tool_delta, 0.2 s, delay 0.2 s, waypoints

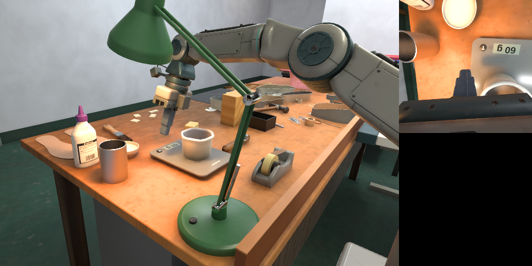R -87 265 702, -25 96 -10, 50 21 84, 0. Camera 373, 1 36 93, 100 -4 0

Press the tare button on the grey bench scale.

R528526511489509492501
